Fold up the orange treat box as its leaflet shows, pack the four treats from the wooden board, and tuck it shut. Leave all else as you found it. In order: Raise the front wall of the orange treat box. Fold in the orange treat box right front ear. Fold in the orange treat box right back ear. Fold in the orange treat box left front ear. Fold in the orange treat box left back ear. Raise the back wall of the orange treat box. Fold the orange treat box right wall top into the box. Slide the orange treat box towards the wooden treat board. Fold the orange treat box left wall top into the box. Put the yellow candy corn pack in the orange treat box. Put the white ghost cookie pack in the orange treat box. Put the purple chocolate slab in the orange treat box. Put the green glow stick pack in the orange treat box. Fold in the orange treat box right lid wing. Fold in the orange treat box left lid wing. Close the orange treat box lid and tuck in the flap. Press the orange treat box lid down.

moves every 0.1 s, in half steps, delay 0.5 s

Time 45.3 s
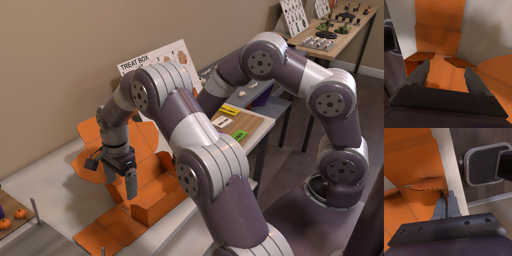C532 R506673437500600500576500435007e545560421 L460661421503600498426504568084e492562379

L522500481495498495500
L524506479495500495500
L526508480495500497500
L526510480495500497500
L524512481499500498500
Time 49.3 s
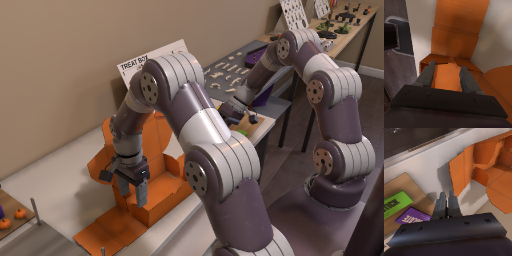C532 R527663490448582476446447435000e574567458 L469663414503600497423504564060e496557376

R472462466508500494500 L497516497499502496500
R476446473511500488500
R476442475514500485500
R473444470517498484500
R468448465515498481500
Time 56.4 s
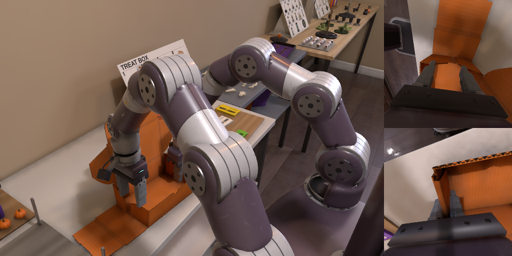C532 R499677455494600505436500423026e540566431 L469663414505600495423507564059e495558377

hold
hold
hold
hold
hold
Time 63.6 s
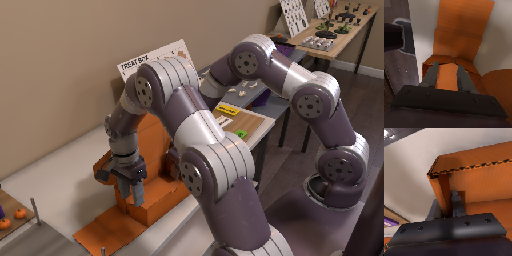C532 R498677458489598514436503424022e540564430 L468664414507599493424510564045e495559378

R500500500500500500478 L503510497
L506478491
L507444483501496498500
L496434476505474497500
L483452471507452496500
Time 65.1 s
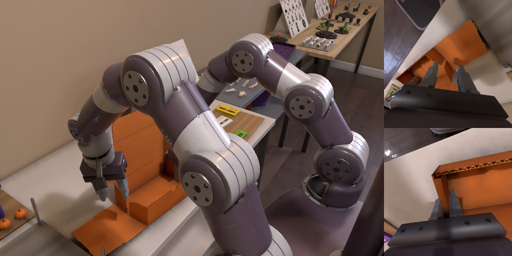C532 R499677456491600501435495424013e541564433 L458650401513598515402515485046e493549360

L484492481505460495500
R502498501498500501500 L496498493502486499500
hold
hold
R501498498
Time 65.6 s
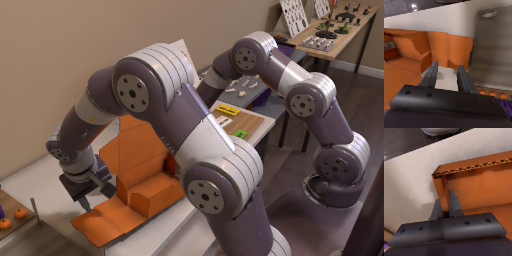C532 R500676456484598492436484425013e543564436 L449647393504595530436526428046e492546351

hold
B502497500
R502498501499500502500 B507487500
L501498502 B515473500
B521461500
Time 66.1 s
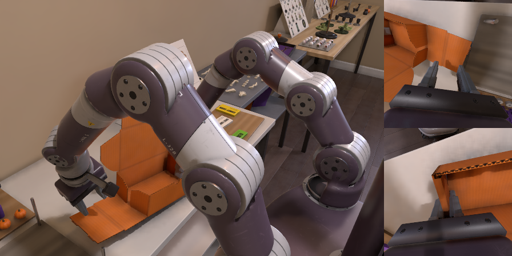C532 R500676456484598492436483425013e543564437 L449647393504595531437526426046e492546351

L505498512498500501500 B525454500
B526453500
B524457500
R500496492 B519465500
B512478500
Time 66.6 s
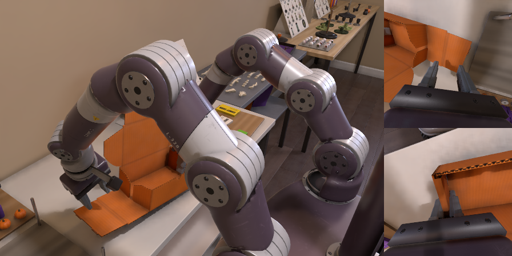C532 R502675467484598492436483425013e546564448 L451647404504595531437526427046e495546362

hold
hold
hold
hold
hold
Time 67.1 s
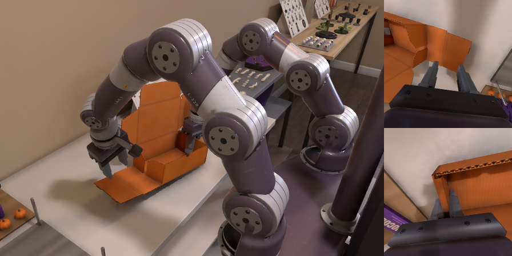C532 R508676491483598491436482425013e552564470 L457647429503595530437525426046e501545384

hold
L502498499
hold
hold
hold
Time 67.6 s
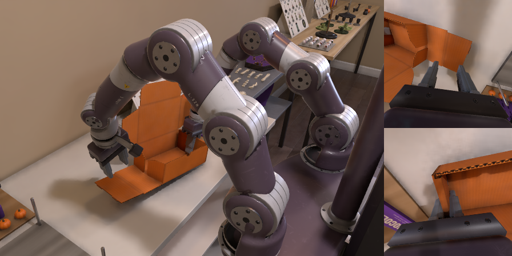C532 R508676490484598492436483425013e551564471 L457647427503595530437526426046e500546385

L474516473514498493460
L448536445528498487460
L440556437533496484469
L453570450531496483500
L479586476521498489500
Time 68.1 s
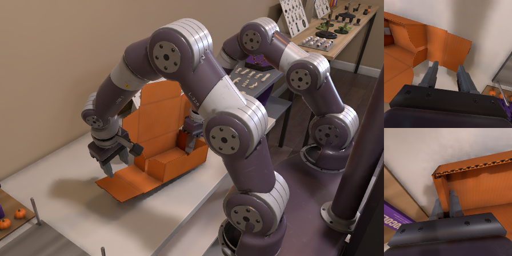C532 R508676490483598492436483425013e551564471 L457647427503595530437526426046e500545385

L502592501511498497500
L522562520
L531518531
L526480526
L515458514
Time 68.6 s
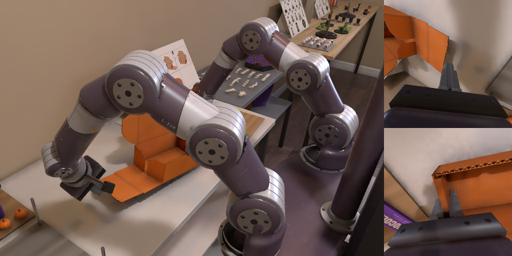C532 R507676490484598492436483425013e551564471 L445663416515583553444552435000e480561376

L510450511
L513454514495500503500
R502500499505500497500 L521476522487502509500
R501502498508500492500 L529492532479502515500
R499502498511500490500 L534482538475502516500
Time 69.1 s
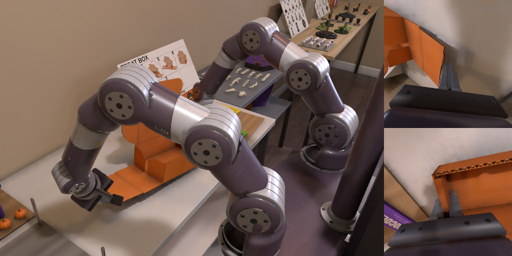C532 R508676490483598491436483425013e551564471 L450665421514583555445552435000e480563379

R499500498510498492500 L537462541476504512500
R499500496510498492500 L542454544477504510500
R499502496510500492500 L543458549477502510500
R499500498507500496500 L545466551475502510500
R501500498 L548474552477502508500
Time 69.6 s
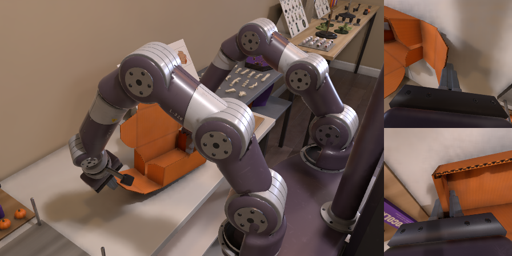C532 R508677490490600499435493425013e549564469 L456659428506591541439535429000e491553385

L550482554480502507500
L546488551484500504500
L529494530
hold
hold
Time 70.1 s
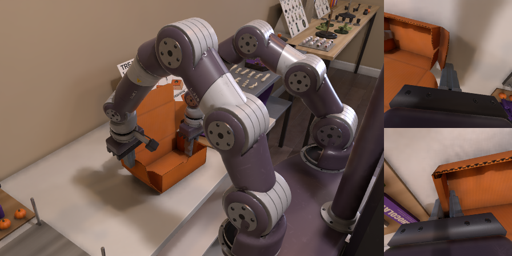C532 R507677490494600504435500424013e547565466 L466650440498598521435515425000e505546394

hold
hold
L502498501
L506508502499500498540
L510526503494502492540
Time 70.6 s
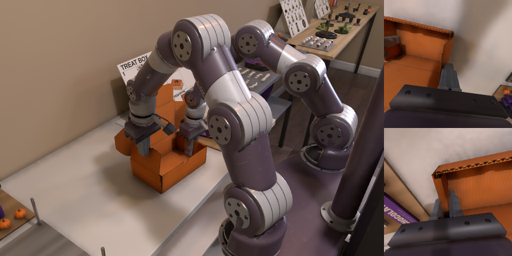C532 R507677490494600504435500424013e547565466 L472649446496599514435508425000e509546398

L515538506494502492540
L519540515497500497523
L520540518
L517540515
L510544509
L507546504498500501500
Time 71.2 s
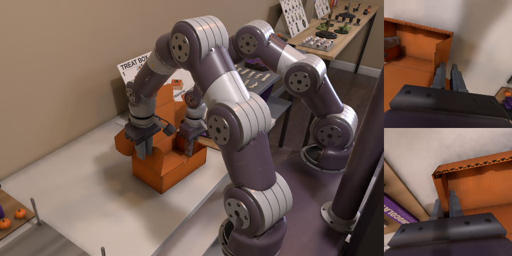C532 R507677490494600504435500424013e547565466 L474653447500599511434508425040e507549402

L504546501495500503500
L501546498495500505500
L498544493495500505500
R501500498500500500500 L493542488494500507500
L491530487494500507500
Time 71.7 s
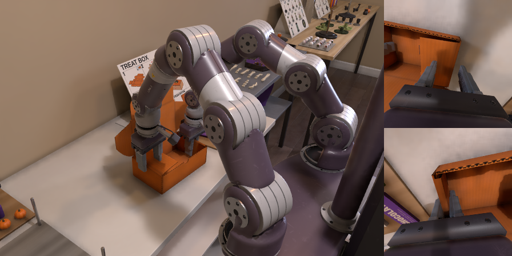C532 R507677490494600504435500424013e547565466 L477664451500599510435508425054e505555408

hold
hold
L501500498
L501500498
L499500496500500500460
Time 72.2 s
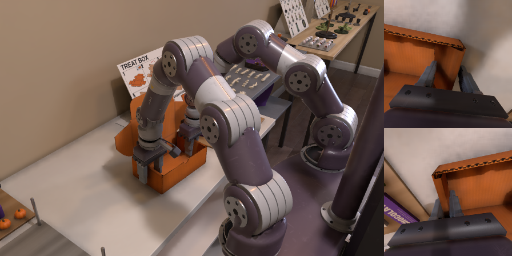C532 R507677490494600504435500424013e547565466 L476676449496600505435501424054e503562414

L498498493500500500460
R502500501 L496498493500500500463
hold
hold
hold
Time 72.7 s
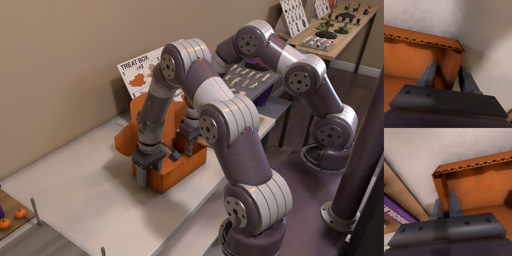C532 R507677489494600504435500424013e547565466 L475677449495600504435500424037e502562414

hold
hold
L501508498500500500497
L501514498
L501520498
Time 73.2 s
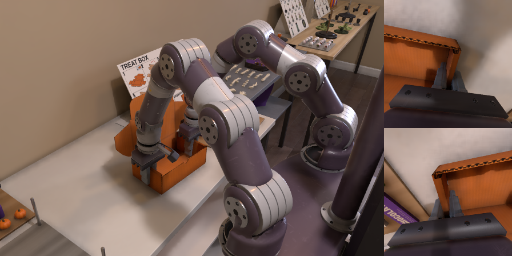C532 R507677489494600504435500424013e547565466 L475676448495600505435500424013e502562413

L501524498
L501522498
L502516499500500500506
L502506499
L503498497
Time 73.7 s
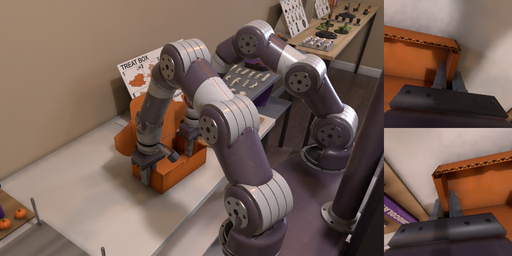C532 R507677489494600504435500424013e547565466 L475677448495600505435500424014e502563413

hold
hold
R502498499
hold
hold
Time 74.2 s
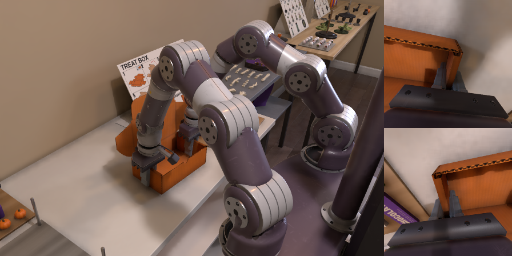C532 R507677489494600504435500424013e547565466 L475678448494600505435500424014e502563414

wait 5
R502498499500500500540
R502498499500500500540
R501498498500500500540
R501498498500500500518
L500498500
hold
hold
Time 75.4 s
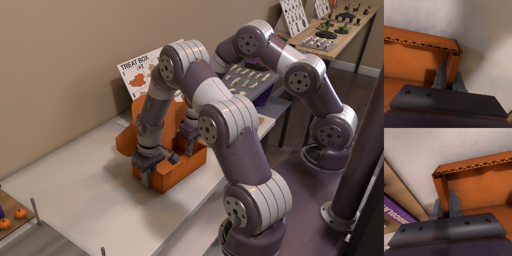C532 R508677489495600504435500424052e547564466 L475678448495600505435500424013e502563414

hold
hold
R502464499
R504412499
R514384508
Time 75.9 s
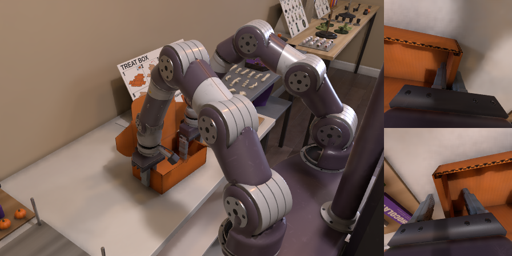C532 R507677489495600504435500424070e547565466 L475678448495600505435500424013e502563414

R533390525
R554426555500500500500
R574472581502500501500
R581500600502498501500
R579510608503496503500
R570514613503496503500
